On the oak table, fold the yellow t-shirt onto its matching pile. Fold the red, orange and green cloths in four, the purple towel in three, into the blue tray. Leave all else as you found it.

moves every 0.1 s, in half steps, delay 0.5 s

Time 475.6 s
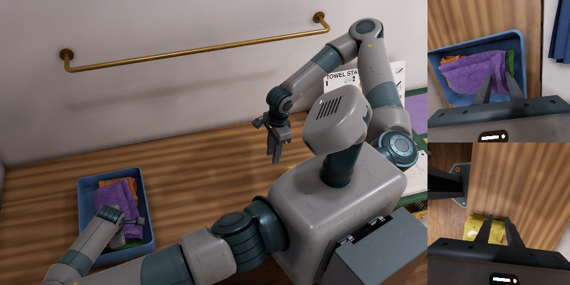C547 R551774486502600495466505594034e620673525 L415810428491593535524536410038e411715326

hold
hold
hold
L503472501498500501500
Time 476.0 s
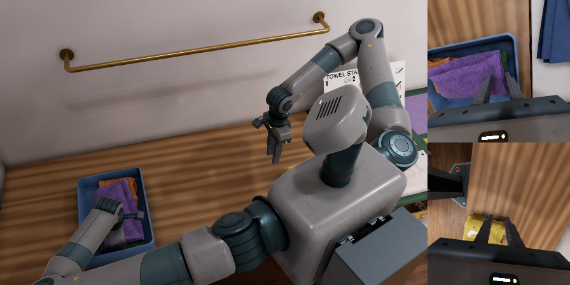C547 R551774486502600495466505594034e620673525 L417810424495598520525521406038e410716331

L504448502
L507428507498502501500
L513422513498504501500
L520424520498508501500
L526424526498510501500
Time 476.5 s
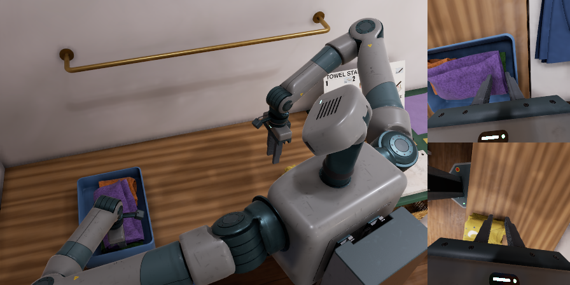C547 R551774486502600495466505594034e620673525 L417810424496598518525519405038e410716332

L531426530498512501500
L532426532498514501500e491490541
L536432534498516504500e488486545
L540438536498520504500e489490554
